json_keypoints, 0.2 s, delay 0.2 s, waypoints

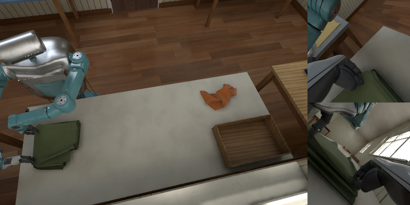R 609 -150 54, 9 58 -81, 3 81 59, 0, tips 14 43 123, 24 53 125, 3 56 125. L 415 -140 56, 0 42 -91, 3 91 42, 2, tips 12 -41 123, 20 -56 125, 4 -58 126. Base. Camera 912 530 1208, -43 11 -89, 20 98 3
{"right": {"points": [598.7, -220.2, 150.6, 609.0, -158.2, 47.8, 609.7, -142.1, 59.6], "thumb": [13.5, 42.5, 123.2], "index": [24.3, 53.4, 125.2], "middle": [3.5, 56.2, 125.3]}, "left": {"points": [414.6, -190.7, 165.1, 415.5, -130.3, 60.8, 414.7, -149.9, 51.7], "thumb": [12.1, -40.7, 122.8], "index": [20.4, -56.3, 124.9], "middle": [4.2, -58.1, 125.7]}, "base": [0.0, 0.0, 0.000]}

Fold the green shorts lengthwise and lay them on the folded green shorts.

{"right": {"points": [599.0, -220.6, 150.5, 609.3, -161.9, 45.4, 610.2, -139.5, 61.7], "thumb": [15.2, 34.4, 124.4], "index": [19.9, 58.7, 125.3], "middle": [4.3, 58.3, 125.2]}, "left": {"points": [414.8, -190.9, 164.8, 415.6, -128.5, 61.4, 414.7, -152.5, 50.4], "thumb": [16.2, -34.5, 124.7], "index": [21.4, -57.7, 125.4], "middle": [4.2, -57.4, 124.7]}, "base": [0.0, 0.2, 0.000]}
